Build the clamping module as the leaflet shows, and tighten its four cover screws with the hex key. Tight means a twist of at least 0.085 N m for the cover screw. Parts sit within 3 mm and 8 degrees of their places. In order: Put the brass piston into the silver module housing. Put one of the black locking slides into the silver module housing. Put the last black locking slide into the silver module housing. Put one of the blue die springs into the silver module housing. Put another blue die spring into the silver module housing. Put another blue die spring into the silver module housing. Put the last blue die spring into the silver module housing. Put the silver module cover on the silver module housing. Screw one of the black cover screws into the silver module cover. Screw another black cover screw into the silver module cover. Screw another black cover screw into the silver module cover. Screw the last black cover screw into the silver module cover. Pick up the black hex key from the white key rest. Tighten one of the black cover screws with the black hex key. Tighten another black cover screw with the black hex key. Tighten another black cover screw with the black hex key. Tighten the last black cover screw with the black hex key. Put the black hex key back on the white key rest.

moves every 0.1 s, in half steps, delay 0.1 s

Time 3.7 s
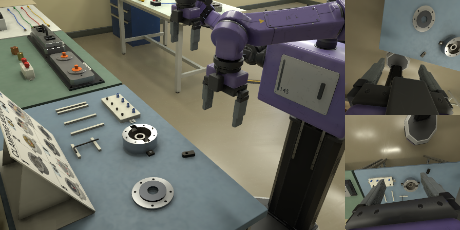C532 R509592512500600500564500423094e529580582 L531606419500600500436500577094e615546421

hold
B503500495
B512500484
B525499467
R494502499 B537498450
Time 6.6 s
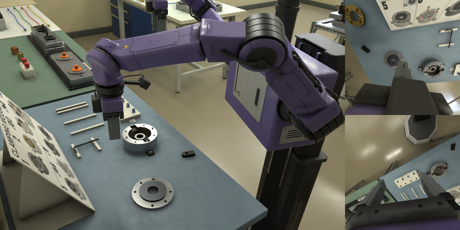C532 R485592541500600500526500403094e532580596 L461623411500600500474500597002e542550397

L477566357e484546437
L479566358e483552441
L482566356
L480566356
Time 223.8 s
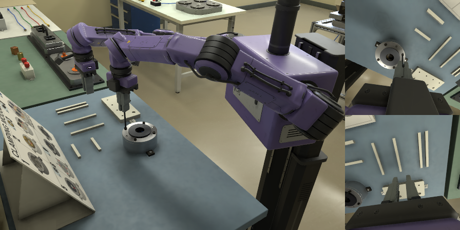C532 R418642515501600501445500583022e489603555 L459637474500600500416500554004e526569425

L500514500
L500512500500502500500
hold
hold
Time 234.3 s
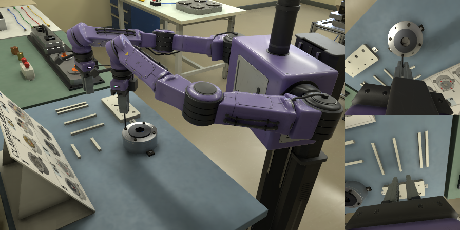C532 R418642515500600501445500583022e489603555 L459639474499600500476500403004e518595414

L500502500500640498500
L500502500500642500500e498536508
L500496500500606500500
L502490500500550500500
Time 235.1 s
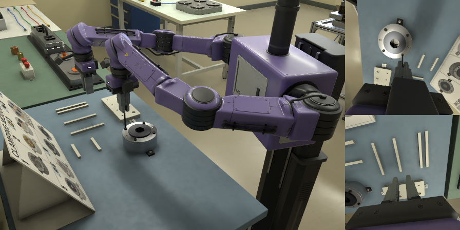C532 R418642515501600501445500583022e489604555 L459637474500600500426500433004e517599416

L500500500500346500500e503466497
L500500500500346500500
L500498500500344500500e504470501
L500498500500350500500
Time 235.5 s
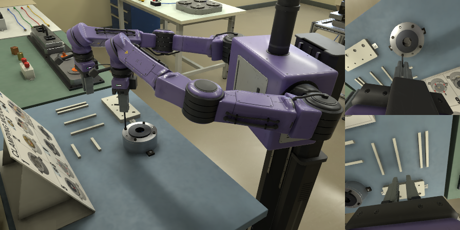C532 R418642515501600501445500583022e489604555 L459637474500600500505500400004e518593415

L500498500500378500500
L500498500500410500500
L500500500500436500500
L500500500500446500500e502492502
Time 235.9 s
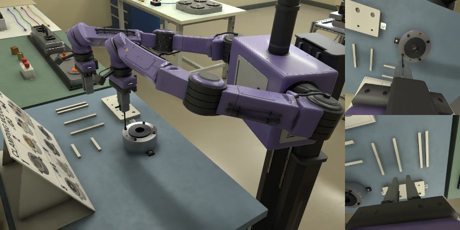C532 R418642515501600501445500583022e489603555 L459637474500600500567500425004e518588415

L500500500500448500500
L500500500500450500500
L500500500500450500500
L500498500500450500500
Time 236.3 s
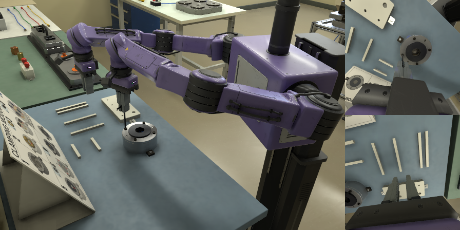C532 R418642515501600501445500583022e489603555 L459637474500600499586500448004e519586415

L500498500500448500500
L502498500500448500500e502494500
L502500500500448500500
L500500500500444500500
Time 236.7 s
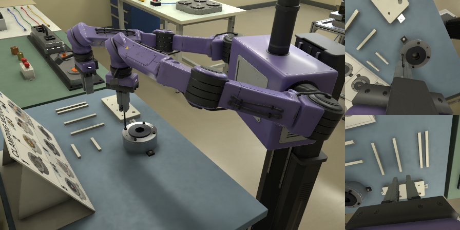C532 R418642515501600501445500583022e489603555 L459637474500600499597500476004e519584416

L500500500500416500500
L500500500500384500500
L500498500500358500500e513470507
L500498498500348500500
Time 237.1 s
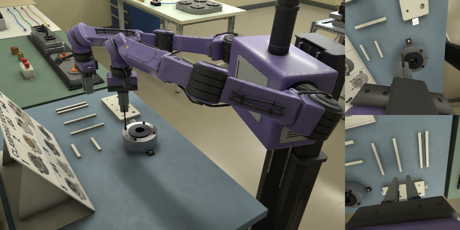C532 R418642515501600501445500583022e489603555 L459637474500600499597500526004e520582417

L500498498502346500500
L500500498500346500500e511472515
L500500500500346500500
L500500500500346500500
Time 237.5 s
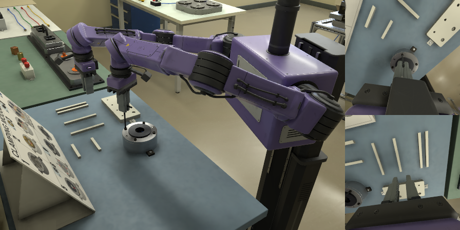C532 R418642515501600501445500583022e489604555 L459637474500600500541500591004e522576419

L498498500500344500500
L500498498500344500500e514474520
L500498498500344500500
L502500498500354500500
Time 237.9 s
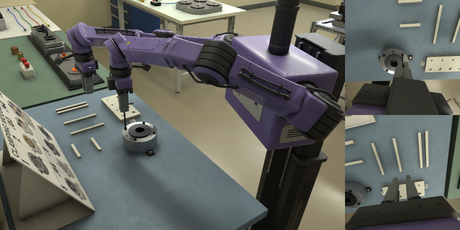C532 R418642515501600501445500583022e489604555 L459637474500600500465500594004e525571423

L500500498500398500500
L500502500
L500508500
L500512500
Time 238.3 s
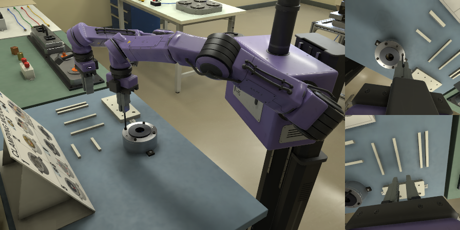C532 R418642515501600501445500583022e489603555 L459637474500600500415500552004e526569426

L500512500
hold
hold
L502502500500546500500
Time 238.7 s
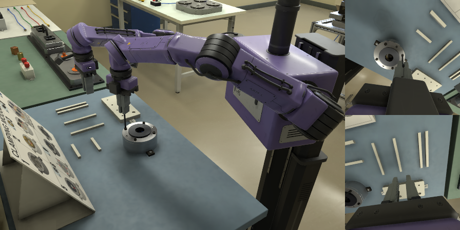C532 R418642515500600501445500583022e489603555 L459639474500600500414500552004e526569426

L500502500500592500500e488516479
L500502500500630500500
L500502500500640498500
L500502500502642498500e483528476
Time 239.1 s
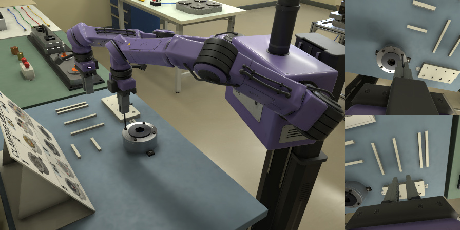C532 R418642515500600501445500583022e489603555 L459639474500600499440500580004e525571424

L500502500500644498500
L500502500500644500500
L500502500500644500500e486532480
L502502500500644500500
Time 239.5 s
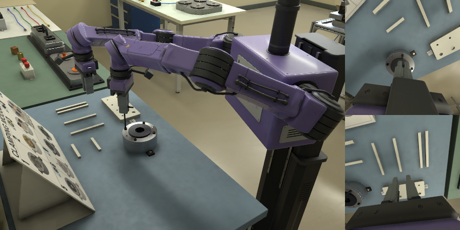C532 R418642515500600501445500583022e490603555 L459639474500600500528500596004e523575421

L500502500500644498500
L500502500500644498500e489536483
L500502500500638498500
L502502500500612500500
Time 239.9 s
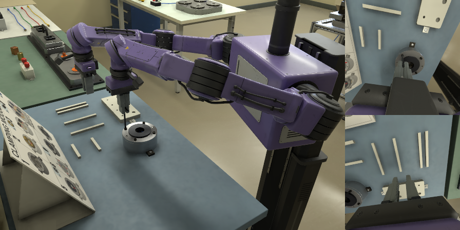C532 R418642515501600501445500583022e489604555 L459639474500600499589500545004e521580418

L502502500502582500500
L500502500502560500500
L500502500500550500500
L500502500500548500500
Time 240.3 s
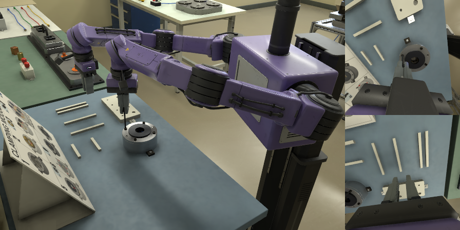C532 R418642515500600501445500583022e489604555 L459639474500600500600500497004e520583416

L500502500500548500500e495518495
L500502500500548500500
L500502500500548500500
L500502500500546500500
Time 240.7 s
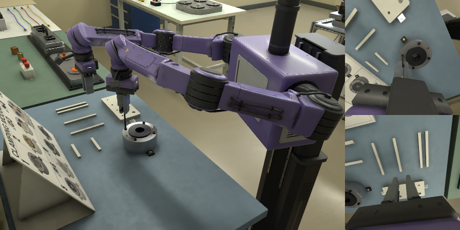C532 R418642515500600501445500583022e489603555 L459639474500600499595500470004e519585416

L500502500500546500500
L500502500500546500500
L500502500500552500500
L500502500500578500500e497520495
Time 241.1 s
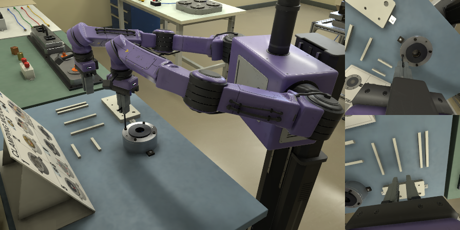C532 R418642515500600501445500583022e490603555 L459639474500600499586500449004e519587415

L500502500500600500500
L500502500500586500500
hold
hold
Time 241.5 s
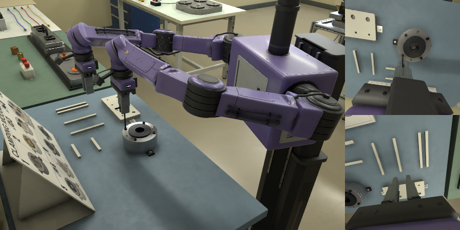C532 R418642515500600501445500583022e490604555 L459639474500600499549499413004e518589415

hold
hold
L500502500502518498500
L500502500502536498500e499514496
L500502500502550498500
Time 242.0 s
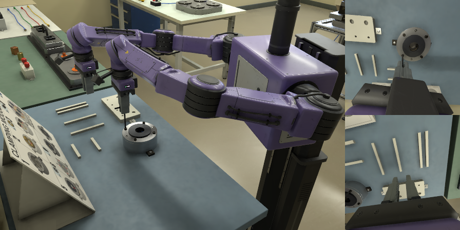C532 R418642515500600501445500583022e489604555 L459639474500600499545500411004e518590415

L502502500500554500500
L502502500500556500500
L502502500500556500500e498518498
L500502500500556498500
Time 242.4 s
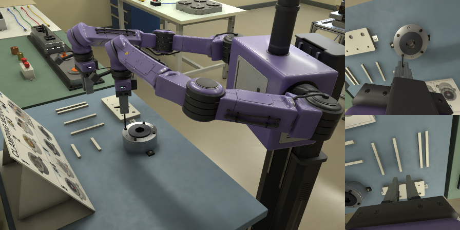C532 R418642515501600501445500583022e489604555 L459639474500600500521500402004e518592414

L500502500500556498500
L500502500500558500500
L502502500500556500500
L500500500500486500500e500498500
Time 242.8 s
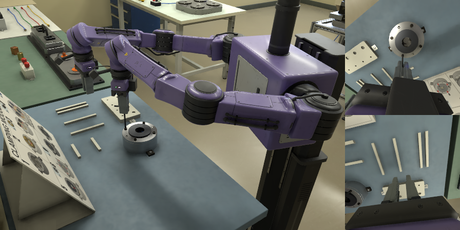C532 R418642515500600501445500583022e489604555 L459639474500600500485500401004e518594415

hold
hold
hold
L500500500500498500500
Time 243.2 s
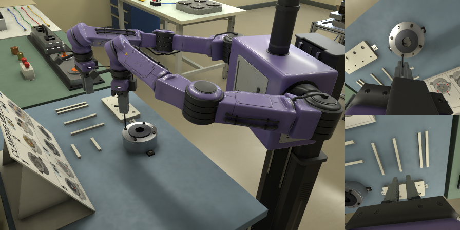C532 R418642515501600501445500583022e489603555 L459639474500600500490500400004e518594415

L500496500
L500490500
L500482500
L500478500
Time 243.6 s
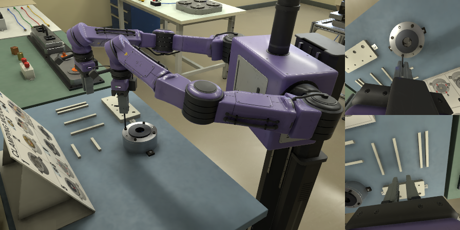C532 R418642515501600501445500583022e490603555 L459638474500600500491500400004e518594415

L500478498502490498500
L501484494507472495500
L498490489512442491500
L498496483520408482500e502498464
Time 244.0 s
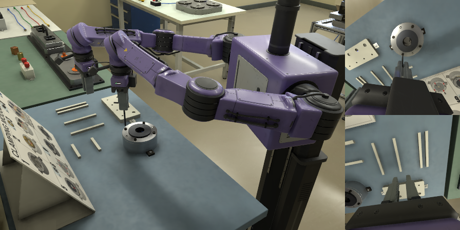C532 R418642515501600501445500583022e490603555 L459635474501600501496501400004e518592415

L497496477522380474500e502498457
L498494475525366465500e503498451
L496494474522362458500e504494454
L496492474519364451500e503494458
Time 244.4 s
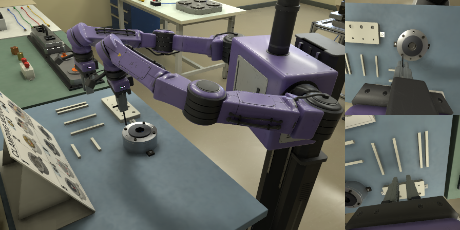C532 R418642515501600501445500583022e490604555 L458634471508598516554509416004e518591409

R506498493498498502500 L496492474515366444500e505498462
R519494480492494506500 L496492474513370435500e506500466
R540490458482486514500 L496492474510372428500e504502472
R569482430472476524500 L496492474508376422500e503504476
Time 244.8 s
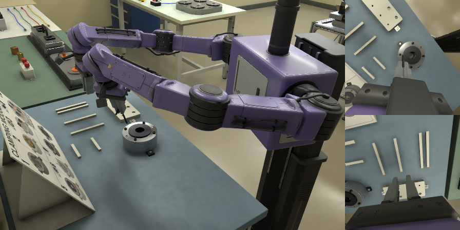C532 R419642514500600499444500583022e490604556 L458633466517592536597491479004e519590402

R595476407462468532500 L498490475503380416500e503506480
R611468392457462537500 L498490475500384410500e502510484
R617466385454460539500 L498490475497398413500
R617464381452460538500 L497492479497418425500
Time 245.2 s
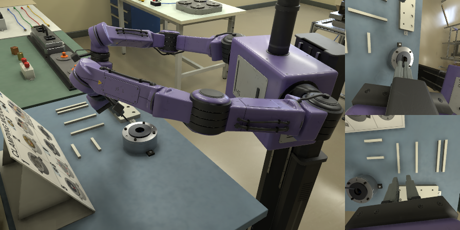C532 R432638501485597480431504573022e496608570 L457632462525580554574448542004e520591398

R617466381452460538500e544532549 L497494485498444446500
R617466381452460538500e540522542
R602480388458462533500e527518527
R569504397468472525500e507520504 L500500500
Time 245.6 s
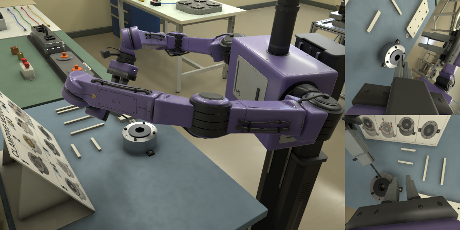C532 R451633482472583452416503554022e504613579 L456631459529571564531430564004e520592397

R532528413480482514500e490530481
R503540431 L498500500500500500500
R492536453
R493524476
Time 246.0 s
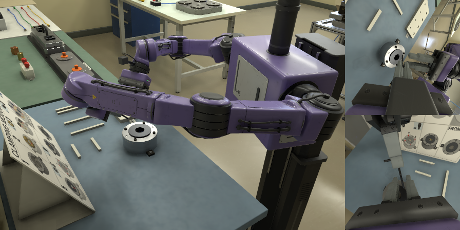C532 R459635466470572437410500543022e503617577 L456631459529571564530429564004e520592397

hold
R500502498
hold
hold
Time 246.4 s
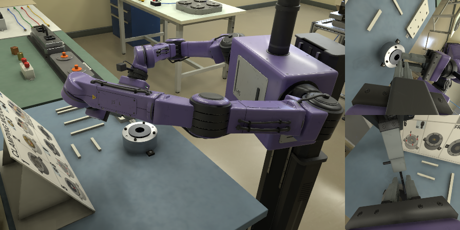C532 R458638463470571437410500543022e502619575 L456631459529571564529429564004e520592397

hold
hold
hold
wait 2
R500500498500500500478
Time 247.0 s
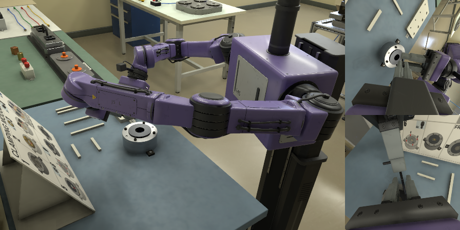C532 R458638463470571437410500543022e502619575 L456631459529571564529429564004e520592397

hold
hold
hold
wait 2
L500500500500500500526
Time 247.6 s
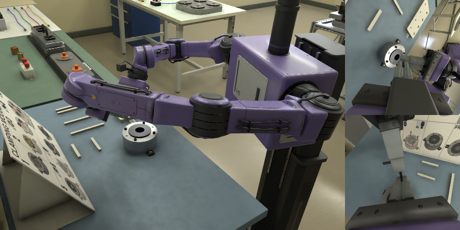C532 R458638463470571437410500543005e502619575 L456631459530571564529429564004e520592397

hold
hold
hold
L497494493498500502500
L490480479488500506500
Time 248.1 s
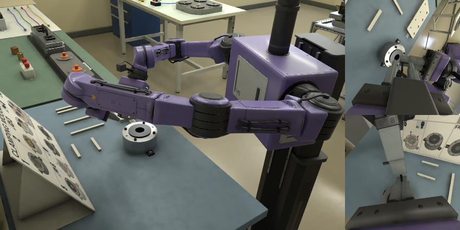C532 R458638463470571437410500543005e502619575 L456631459530571564529429564030e520592397

R494504501503502497500 L487466450475500513500
R481512502509508488500 L487458411456500521500
R456528504522518474500 L500466373443500526500e536428443
R423550507540532458500 L523488347436500530500e554424406
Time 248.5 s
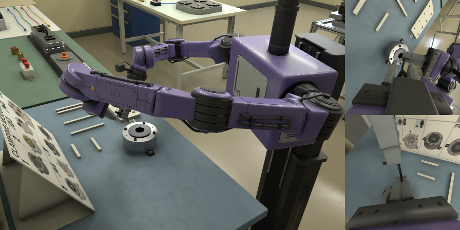C532 R458638463471572437410501543005e501618574 L455628455527577558532436570030e521587397

R398564507555542447500 L541512337436500528500e569432388
R385570509562550444500 L551524341438500527500e576442392
R389566512565552449500 L550526353445500524500
R402566515560548460500 L543520385454500520500
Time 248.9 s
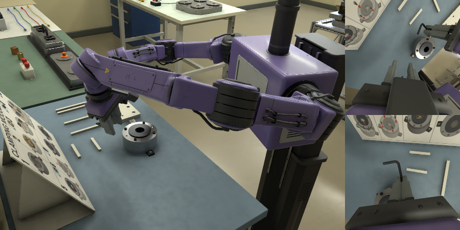C532 R445647464481589459420510559005e491614556 L458626431512595528540470587030e530575380

R417564514554542471500 L534514415466500515500
R444568510537530484500 L521508452480500508500
R470570505520516492500e503520423
R489562504e505530470 L502502492
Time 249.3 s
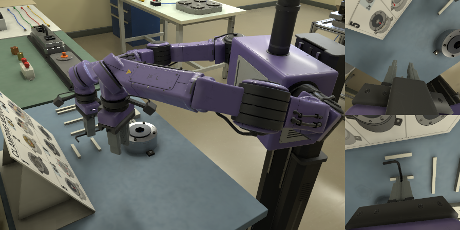C532 R428659466500600497442502582005e486608529 L466629411500600502541498591030e540570371

R497548503e502526490 L500500500498502500500
hold
R500512500 L502500500
hold
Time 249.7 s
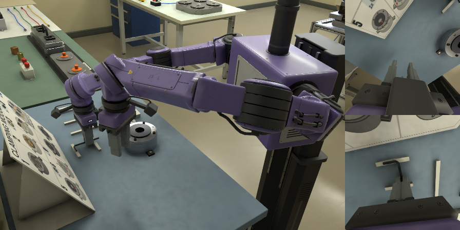C532 R427667467501600500444500583005e487612525 L466629410500600500542500591030e540570371

hold
hold
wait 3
L496502499
hold
